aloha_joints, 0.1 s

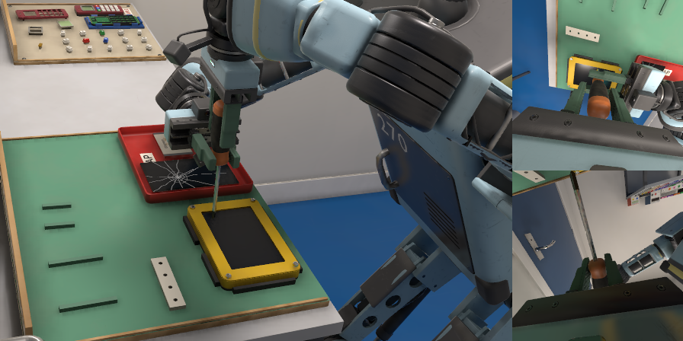R joints 64 39 -43 118 -63 42 -54, 430 -11 185, -1 100 -2, -100 -1 1, 26. L joints 147 10 -99 95 119 -84 81, 432 -20 229, -1 -1 -100, 0 -100 1, 42. Torso joints 387. Base. Camera 758 813 708, -36 -78 -52, -93 35 13
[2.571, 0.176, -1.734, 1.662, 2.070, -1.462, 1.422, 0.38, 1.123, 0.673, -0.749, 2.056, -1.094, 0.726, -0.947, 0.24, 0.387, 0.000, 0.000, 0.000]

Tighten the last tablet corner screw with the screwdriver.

[2.571, 0.176, -1.734, 1.663, 2.070, -1.462, 1.422, 0.38, 1.126, 0.675, -0.750, 2.058, -1.096, 0.725, -0.944, 0.00, 0.387, 0.000, 0.000, 0.000]
